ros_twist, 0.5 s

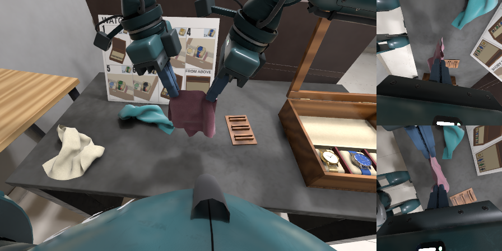R 393 -16 211, 4 34 -94, 100 -10 0, 2. L 399 71 212, -3 -30 -95, 100 -10 0, 2. Base. Head 6 49. Camera 107 8 429, 66 7 -75, 10 -100 0

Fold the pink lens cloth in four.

right_twist: {linear: {x: 0.000, y: 0.000, z: 0.000}, angular: {x: 0.00, y: 0.00, z: 0.00}}
right_gripper: {position: 0.000}
left_twist: {linear: {x: 0.000, y: 0.000, z: 0.000}, angular: {x: 0.00, y: 0.00, z: 0.00}}
left_gripper: {position: 0.004}
cmd_vel: {linear: {x: 0.006, y: -0.130}, angular: {z: -0.044}}
head: {pan: 0.00, tilt: 0.00}
